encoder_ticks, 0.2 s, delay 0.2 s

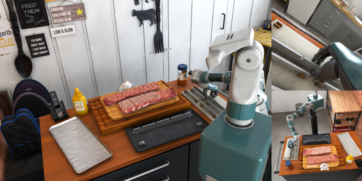R joints 69 76 -83 72 -129 92 -60, 432 -650 32, 1 -8 -100, -47 -88 7, 13, tips 15 33 125, 24 61 126, 6 61 126, -10 40 66, -21 39 59. Torso joints 774. Base. Camera -113 578 826, 61 -63 -48, -74 -67 -8
2830,2912,1108,2872,582,3100,1361,13,15,33,125,24,61,126,6,61,126,-10,40,66,-21,39,59,774,0,0,2048

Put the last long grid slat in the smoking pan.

2830,2913,1108,2873,582,3099,1362,2,15,39,125,24,55,126,6,55,126,-10,40,66,-21,39,59,774,0,0,2048
